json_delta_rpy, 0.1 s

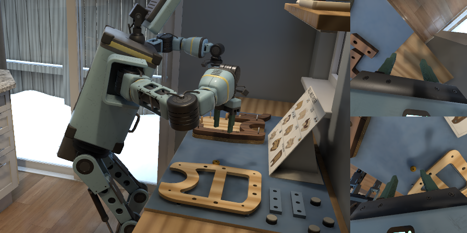R 407 -329 155, 0 0 -100, 52 -85 0, 60. L 553 363 138, 0 1 -100, -17 99 1, 64. Base. Camera -2 -1580 638, 16 93 -33, 99 -15 5

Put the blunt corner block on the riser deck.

{"base": {"forward": 2.0, "left": 11.2, "turn_left": -2.5}}
